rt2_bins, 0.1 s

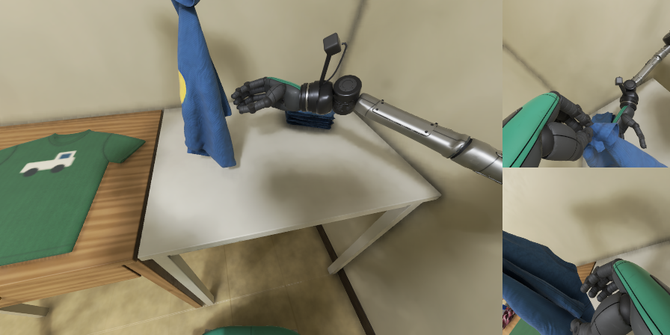R 592 23 184, -31 92 -25, 95 31 -1, 40, tips 15 19 124, 21 74 125, 4 74 125, -12 75 122, -28 77 109. L 573 113 401, 10 -32 -94, -30 89 -34, 0, tips 18 -54 119, 22 -64 127, 4 -53 124, -12 -50 122, -28 -52 109. Base. Head 0 34. Camera 186 0 406, 68 0 -74, 0 -100 0

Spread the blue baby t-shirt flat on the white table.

0 126 133 127 128 128 128 149 128 128 128 128 128 128 128 128 128 128 128 128 128 128 128 128 128 128 128 128 128 255 128 128 128 128 128 128 128 128 128 128 128 128 128 128 128 128 128 128 128 128
